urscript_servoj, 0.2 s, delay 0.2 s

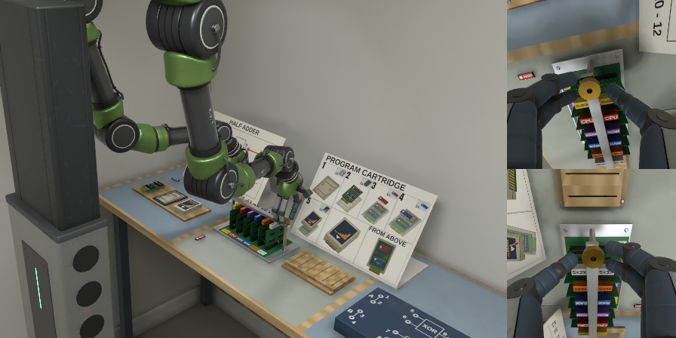R joints -14 9 77 -9 -47 -167, 572 -113 930, -1 0 -100, -100 -7 1, 31, tips 0 -25 145, 12 24 146, -12 24 147. L joints -9 9 77 8 -47 168, 576 131 930, -1 0 -100, 95 -31 -1, 32, tips 0 25 146, 12 -24 146, -12 -24 147. Torso joints 839. Base. Camera -590 -1047 1754, 67 62 -41, 70 -71 5
servoj([-0.2422, 0.1510, 1.3502, -0.1511, -0.8204, -2.9088]) # right
rq_move(192) # right
set_thumb([0.000, -0.025, 0.145]) # right
set_index([0.012, 0.024, 0.146]) # right
set_middle([-0.012, 0.024, 0.147]) # right
servoj([-0.1567, 0.1541, 1.3481, 0.1434, -0.8204, 2.9238]) # left
rq_move(190) # left
set_thumb([0.000, 0.025, 0.146]) # left
set_index([0.012, -0.024, 0.146]) # left
set_middle([-0.012, -0.024, 0.147]) # left
set_torso([0.839])
set_base([0.000, 0.000, 0.0000])

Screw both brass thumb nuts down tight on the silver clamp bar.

servoj([-0.2507, 0.1520, 1.3494, -0.2170, -0.8359, -2.8025]) # right
rq_move(210) # right
set_thumb([0.000, -0.022, 0.145]) # right
set_index([0.012, 0.021, 0.146]) # right
set_middle([-0.012, 0.021, 0.147]) # right
servoj([-0.1484, 0.1579, 1.3440, 0.2028, -0.8334, 2.8283]) # left
rq_move(225) # left
set_thumb([0.000, 0.019, 0.146]) # left
set_index([0.012, -0.013, 0.147]) # left
set_middle([-0.012, -0.013, 0.147]) # left
set_base([0.000, 0.000, -0.0001])
